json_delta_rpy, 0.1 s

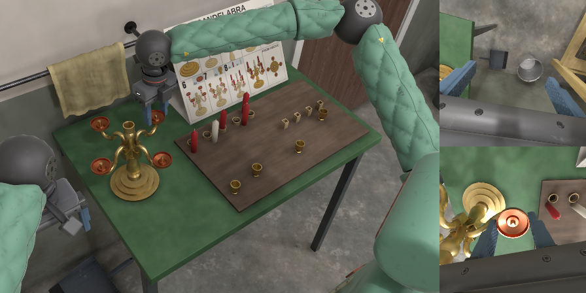R 774 85 185, -2 3 -100, 19 -98 -3, 47. L 499 470 301, 0 0 -100, 0 100 0, 110. Base. Camera 21 532 1019, 50 -46 -74, -62 -78 7

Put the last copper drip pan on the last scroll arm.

{"right": {"position": {"x": -0.3, "y": 0.0, "z": -2.4}, "grip": 0.40}}
